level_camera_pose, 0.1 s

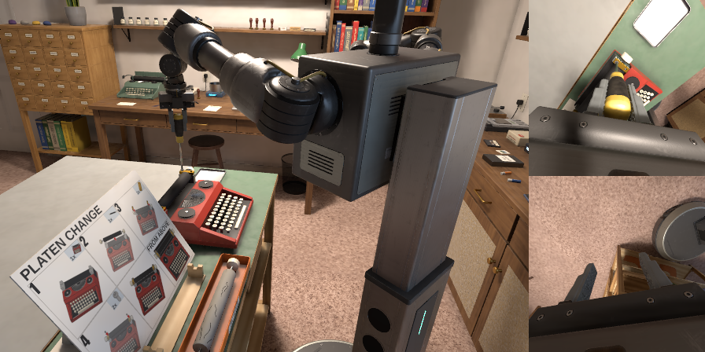R 366 451 1453, 0 100 0, 34 0 -94, 68. L -283 392 1172, -1 100 0, 95 1 30, 29. Base. Camera 1472, 1 44 90, 100 -2 0
R592613613500600500534500406068 L429598543499600500595501530029 B500500500

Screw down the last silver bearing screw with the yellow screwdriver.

L430599543499600500599501510000
